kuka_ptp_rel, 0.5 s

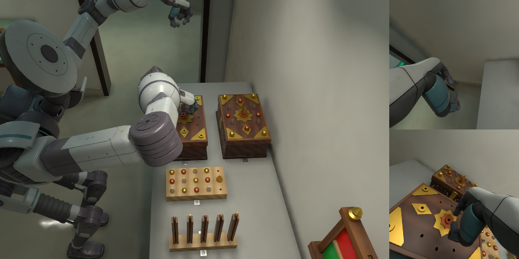R joints 150 14 -106 118 -110 80 -70, 623 147 164, 0 0 -100, 100 -3 0, 9, tips 24 36 134, 26 76 136, 9 56 80. L joints 152 83 -84 112 70 -103 60, 623 558 375, -1 0 -100, -77 -64 1, 10, tips 24 -37 133, 26 -79 135, 9 -54 93. Torso joints 290. Base. Camera 587 -807 1130, 6 66 -74, 100 -6 2

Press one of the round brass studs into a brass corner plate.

R: PTP_REL {A1 1.31, A2 10.70, A3 -3.48, A4 8.45, A5 -1.04, A6 3.26, A7 5.33}
R: GRIP(12.4)
R: SET_thumb({thumb_x 0.4, thumb_y 1.7, thumb_z -0.7})
R: SET_index({index_x 0.4, index_y 1.1, index_z -0.3})
R: SET_middle({middle_x 0.0, middle_y -1.1, middle_z 8.0})
L: PTP_REL {A1 0.01, A2 0.09, A3 0.01, A4 -0.12, A5 0.02, A6 0.09, A7 -0.16}
L: GRIP(10.3)
